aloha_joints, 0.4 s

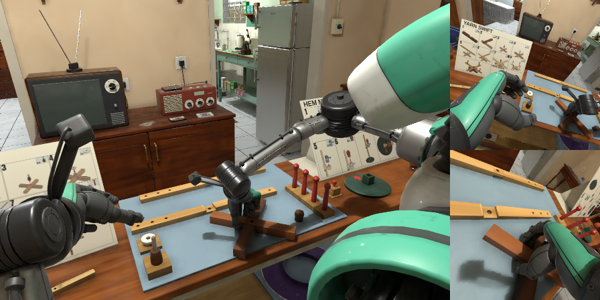R joints 106 21 -109 97 70 -103 142, 505 -101 30, 0 -2 -100, 40 -92 2, 39, tips 15 20 124, 24 74 125, 6 74 125, -10 40 65, -21 39 59. L joints 28 42 27 125 84 -92 51, 442 262 285, 7 -79 -61, -100 -9 0, 48, tips 15 -15 124, 21 -78 125, 4 -78 125, -12 -79 122, -27 -81 109. Torso joints 190. Base. Camera 62 443 552, 61 -68 -40, -75 -66 -2
[0.496, 0.737, 0.473, 2.174, 1.471, -1.608, 0.887, 0.50, 0.015, -0.015, 0.124, 0.021, -0.078, 0.125, 0.004, -0.078, 0.125, -0.012, -0.079, 0.122, -0.027, -0.081, 0.109, 1.851, 0.371, -1.910, 1.692, 1.223, -1.789, 2.477, 0.41, 0.015, 0.020, 0.124, 0.024, 0.074, 0.125, 0.006, 0.074, 0.125, -0.010, 0.040, 0.065, -0.021, 0.039, 0.059, 0.190, 0.000, 0.000, 0.000]

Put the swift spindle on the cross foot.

[0.499, 0.738, 0.474, 2.174, 1.473, -1.609, 0.888, 0.50, 0.015, -0.015, 0.124, 0.021, -0.078, 0.125, 0.004, -0.078, 0.125, -0.012, -0.078, 0.122, -0.027, -0.081, 0.109, 1.959, 0.368, -1.910, 1.722, 1.309, -1.789, 2.474, 0.43, 0.015, 0.018, 0.124, 0.024, 0.075, 0.125, 0.006, 0.076, 0.125, -0.010, 0.040, 0.066, -0.021, 0.039, 0.058, 0.189, 0.000, 0.000, 0.000]
